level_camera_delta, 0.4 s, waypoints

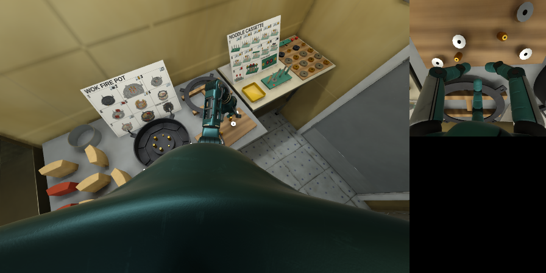R 111 715 450, -1 100 0, -100 -1 -7, 33, tips 0 -25 152, 22 13 152, -21 12 152. Base. Camera 802, 0 91 41, 100 0 0

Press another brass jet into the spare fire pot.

R548506519500528499501t500500500i500499500m500500499 B500500500
